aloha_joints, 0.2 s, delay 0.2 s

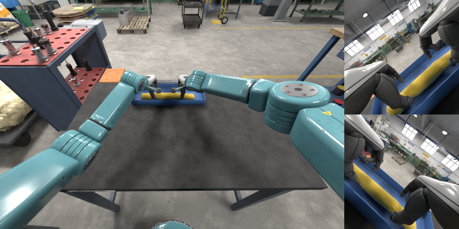R joints 90 8 -103 52 -133 35 -111, 726 -34 849, 21 15 -97, 97 11 23, 31, tips 14 15 124, 15 77 125, 6 44 74. L joints 59 5 -32 62 15 -53 25, 724 96 850, 22 -14 -96, -97 8 -24, 28, tips 15 -17 124, 15 -77 125, 7 -43 74. Torso joints 255. Base. Head 1 49. Camera 168 1 1306, 66 1 -75, 1 -100 0
[1.030, 0.095, -0.558, 1.074, 0.257, -0.932, 0.443, 0.29, 0.015, -0.017, 0.124, 0.015, -0.077, 0.125, 0.007, -0.043, 0.074, 1.568, 0.146, -1.794, 0.913, -2.328, 0.609, -1.943, 0.32, 0.014, 0.015, 0.124, 0.015, 0.077, 0.125, 0.006, 0.044, 0.074, 0.255, 0.000, 0.000, 0.000, 0.012, 0.850]

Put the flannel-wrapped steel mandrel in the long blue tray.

[1.030, 0.195, -0.567, 1.331, 0.319, -1.149, 0.493, 0.38, 0.015, -0.009, 0.124, 0.015, -0.085, 0.125, 0.007, -0.043, 0.075, 1.681, 0.305, -1.776, 1.216, -2.314, 0.753, -1.891, 0.40, 0.015, 0.007, 0.124, 0.015, 0.086, 0.125, 0.006, 0.044, 0.074, 0.254, 0.000, 0.000, 0.000, 0.014, 0.849]
